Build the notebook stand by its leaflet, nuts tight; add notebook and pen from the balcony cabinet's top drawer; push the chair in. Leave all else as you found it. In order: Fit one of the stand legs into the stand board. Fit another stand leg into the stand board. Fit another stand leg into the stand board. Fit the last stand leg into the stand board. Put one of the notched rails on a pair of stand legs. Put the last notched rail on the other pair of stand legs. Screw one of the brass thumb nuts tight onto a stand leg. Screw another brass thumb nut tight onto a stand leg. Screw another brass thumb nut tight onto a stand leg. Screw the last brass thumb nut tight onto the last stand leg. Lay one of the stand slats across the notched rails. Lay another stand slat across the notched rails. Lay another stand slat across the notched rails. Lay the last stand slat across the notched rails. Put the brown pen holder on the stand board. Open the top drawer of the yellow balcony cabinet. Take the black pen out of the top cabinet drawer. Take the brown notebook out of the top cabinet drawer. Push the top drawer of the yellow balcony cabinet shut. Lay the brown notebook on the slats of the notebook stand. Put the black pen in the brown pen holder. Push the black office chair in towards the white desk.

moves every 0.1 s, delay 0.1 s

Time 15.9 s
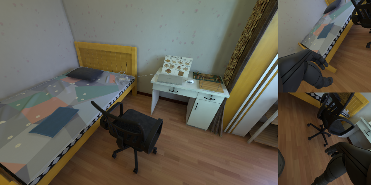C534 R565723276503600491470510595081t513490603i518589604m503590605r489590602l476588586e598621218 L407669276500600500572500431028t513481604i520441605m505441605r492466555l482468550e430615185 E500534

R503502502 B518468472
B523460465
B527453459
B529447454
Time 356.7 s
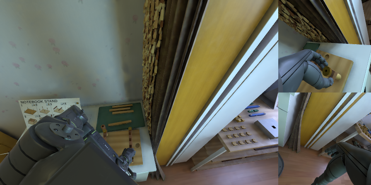C545 R578720231497600491531510595081t513490603i518589604m503590605r489590602l476588586e570618164 L488694302500600500464500407032t513483604i520438605m506439605r492466555l482467550e429608317 E535545

hold
hold
hold
L500500501
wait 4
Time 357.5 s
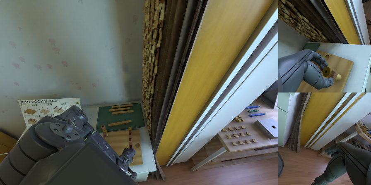C545 R578720231497600491531510595081t513490603i518589604m503590605r489590602l476588586e570618164 L488694303500600500464500407032t513483604i520438605m506439605r492466555l482467550e429608317 E535545

L500500499500501500500t500495500i500504500m500505500
L500499499500502500500t500490500i500510500m500510500
L500499499500503500500t500497500i500501500m500501500
L500499500500504500500t500492499i500502500m499502499r500500498l500500499
L500500500500505500500t501487496i499503499m499503498l500500498
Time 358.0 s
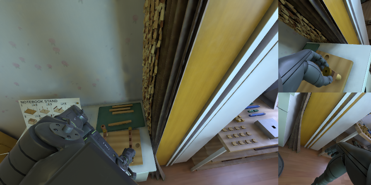C545 R578720231497600491531510595081t513490603i518589604m503590605r489590602l476588586e570618164 L488694303500600500462500407022t513479605i520443605m506444605r492466555l482467550e429608317 E535545

L500500500500507500500t502483495i499506499m499506498r500500497l501500498
L500500500500515500500t502482494i499507498m500507497l501500498
L500500501500525500500i500507498m500506498r500500498l501500498
L500500501500538500500r500500498e492478514
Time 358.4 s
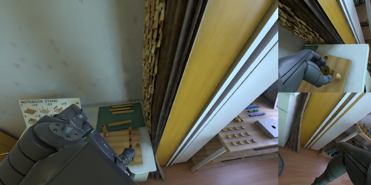C545 R578720231497600491531510595081t513490603i518589604m503590605r489590602l476588586e571618165 L488694302500600500453500412017t513475604i519445605m505447604r492466552l483467548e428607318 E535545

L500499501500548499500t501484495r500500498l500500498
L501499500500555499500r500500498l500500498
L500499500500558500500r500500498e496471519
L500499500500559500500
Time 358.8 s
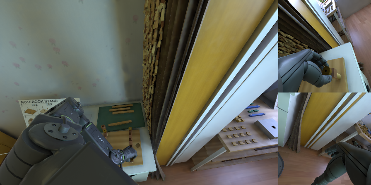C545 R578720231497600491531510595081t513490603i518589604m503590605r489590602l476588586e571618165 L488694303500600500417500445017t513476604i520445605m505447604r492466550l482467545e426600322 E535545

L500499500500559500500r499499498l500499498
L500499500499558500500
L500499499499557500500
L500499499499557500500
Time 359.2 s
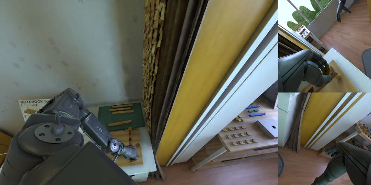C545 R578720231497600491531510595081t513490603i518589604m503590605r489590602l476588586e571617164 L488694302500600501400500504017t513476604i520445605m505447604r491466548l482466543e426592327 E535545

L500499499500557500500
L499500499500559501500r500499499l500499500e532493517
L499500499500561501500
L499500499500564501500e535502511
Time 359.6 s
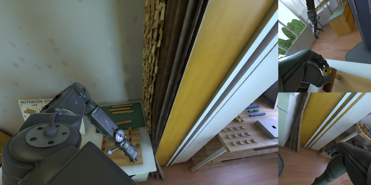C545 R578720230497600491531510595081t513490603i518589604m503590605r489590602l476588586e571617164 L488694302501600500421501561017t513476604i520445605m505447604r491465547l482466543e433588332 E535545

L499499499500566501500e535507507
L499500499500568501500
L498500499501569501500e543511503
L498500499501571501500
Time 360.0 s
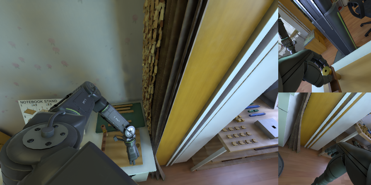C545 R578720230497600491531510595081t513490603i518589604m503590605r489590602l476588586e570617164 L488694302501600500479500598017t513475604i520445605m505447604r491465547l482465543e443590335 E535545

L498499500501570501500e544512499
L499499500501561501500
L499500500500549501500
L499500500500532501500
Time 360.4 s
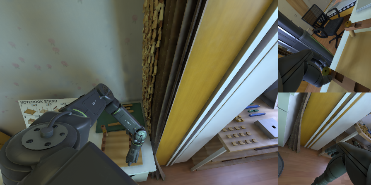C545 R578720230497600491531510595081t513490603i518589604m503590605r489590602l476588586e570617164 L488694302501600500548500587017t512475604i520445605m505447604r491465547l482465543e456593336 E535545

hold
hold
hold
hold
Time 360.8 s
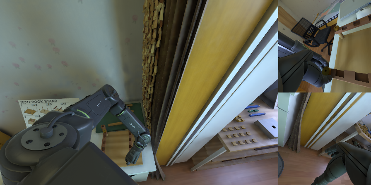C545 R578720231497600491531510595081t513490603i518589604m503590605r489590602l476588586e570617164 L488694302500600500566500575017t512475604i520445605m505446604r491465547l482465543e462594335 E535545

L498499500501498500500t502488497i499505499m500505499r500499500
L498500500501494500500t501496499i500502500m500502500r500499500
L498500500500484500500t500501500i500499500m500499500r500501500
L498500500500472500500t500501500i500499500r500501500
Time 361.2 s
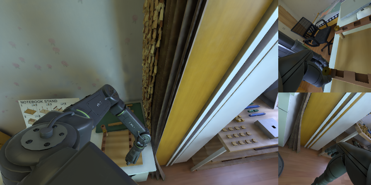C545 R578720231497600491531510595081t513490603i518589604m503590605r489590602l476588586e570617164 L488694302500600500564500577018t512476604i520445605m505446605r492464547l482465543e462594335 E535545

L498500500500455500500t500502500i500498500m500498500
L499500500500439499500t501502500i500497500m500498500
L499500500500428499500t501503500i500496500m500496500
L499499500500422499500t501503500i500498500
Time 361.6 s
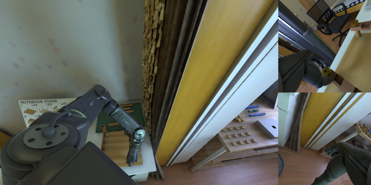C545 R578720230497600491531510595081t513490603i518589604m503590605r489590602l476588586e570617164 L488694302500600500522500598023t512479604i520442605m505443605r492465547l482465543e453594335 E535545

L499499501500420499500
L499499501500421499500t500502500r500500501l500500501
L499499502500429499500t500502500i500499500m500499500l500501503
L500499500500439499500i500498500m500499500r500501505
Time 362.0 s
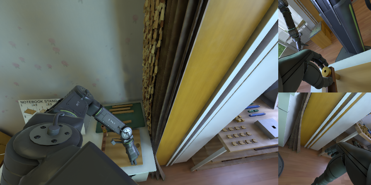C545 R578720230497600491531510595081t513490603i518589604m503590605r489590602l476588586e571617164 L488694302499600501443499582028t512481604i520441605m505440605r492465548l482465544e435592331 E535545

L501498499499450498500r500501504e509484511
L501497499499457498500m501499500l501502503e514487512
L500497500500458499500r500500502l501501503e502497502
L499499501501456500500l500501503e487506492
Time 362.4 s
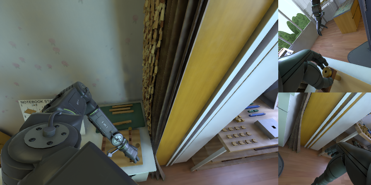C545 R578720230497600491531510595081t513490603i518589604m503590605r489590602l476588586e570618164 L489694302501600499408501539031t512482604i520439605m505439605r492466552l482467547e434588333 E535545

L498500500501451501500r500500502e474515481
L497501499500446501500r500500502l500500501e468523472
L497500500500441501500
L497500501501437500500
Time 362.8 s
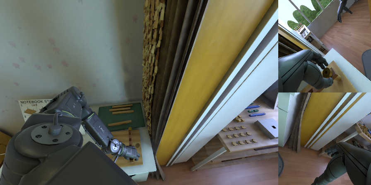C545 R578720231497600491531510595081t513490603i518589604m503590605r489590602l476588586e570617164 L489694302500600499401500487031t512483604i520439605m506439605r492466554l482468550e429591329 E535545

L498500500501433500500r500500501e497533475
L498500499501432500500
L499499499501439500500
L499499499501450500500e511528482
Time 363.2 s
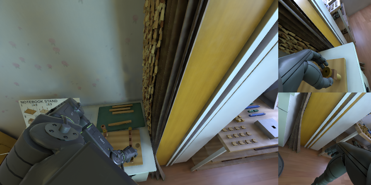C545 R578720231497600491531510595081t513490603i518589604m503590605r489590602l476588586e570618164 L488694303500600499433499426031t512483604i520439605m506439605r492466555l482467550e426601321 E535545

L499499499501467500500
hold
hold
hold
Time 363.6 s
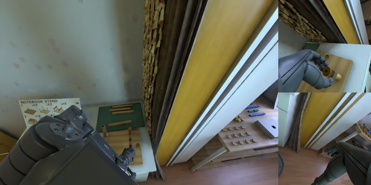C545 R578720231497600491531510595081t513490603i518589604m503590605r489590602l476588586e570618165 L488694303500600500463500407031t512483604i520439605m506439605r492466555l482467550e428607317 E535545

hold
hold
L500500499500501500500t500495500i500505500m500505500
L500500499500502500500t500490500i500510500m500509500
L500500499500503500500t501496500i499501500m500501500
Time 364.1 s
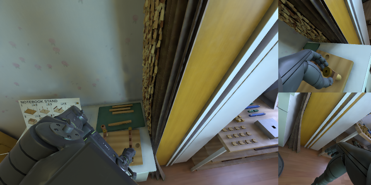C545 R578720231497600491531510595081t513490603i518589604m503590605r489590602l476588586e570618164 L488694302500600500464500407027t512480604i520441605m506441605r492466555l482467550e428608317 E535545

L500500500500504500500t500501500i499500500m500500501
L500500500500504500500t500498500i499501500m500501500
L500500500500506500500t501491498i500507499m499506499r500500499l500500499
L500500500500515500500t502484496i499509498m499509497r500500497l501500498
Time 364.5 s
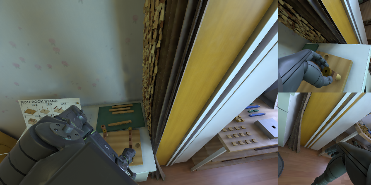C545 R578720231497600491531510595081t513490603i518589604m503590605r489590602l476588586e570618164 L488694302500600500460500408022t512478604i519444605m506444605r492466555l482467550e428607317 E535545

L500500500500525500500t502482494i499509497m499508497
L500500500500538499500t501482494l501499498e492478514
L500500500500548499500i499508498r500500498l501500498
L500500501500555499500t500483495r500500498l500500498
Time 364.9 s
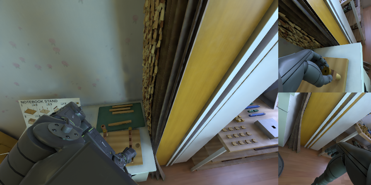C545 R578720231497600491531510595081t513490603i518589604m503590605r489590602l476588586e571618165 L488695302500600500437500423017t514476604i519446605m505447605r492466553l483467547e427604319 E535545

L500500501500558500500r500500498l500500498e496471519
L500499500500559500500r500500498l500500498
L499499500500559500500
L499500500500559500500t499482494r500500498l500499498
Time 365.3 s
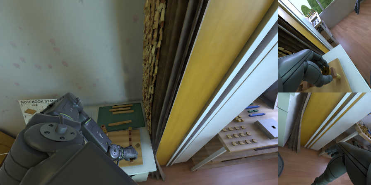C545 R578720231497600491531510595081t513490603i518589604m503590605r489590602l476588586e571618165 L489695302500600500404500473017t513477604i519447605m504447604r492466550l482467545e425596324 E535545

L499500500500558500500
L499500500500557500500
L500499501500557501500r500499499l500499499
L500500500500559501500e534492518
